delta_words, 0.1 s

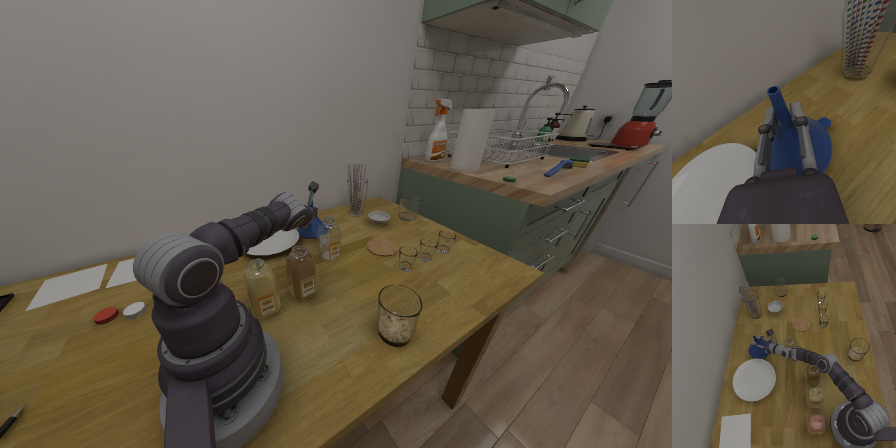R -86 324 718, 1 31 95, 100 0 -1, 17. Camera 1155, 0 47 88, 100 0 0

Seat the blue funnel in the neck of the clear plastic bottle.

R right 3 up 24 near 7 tipaway 1 cw 1 tipleft 5 close 17
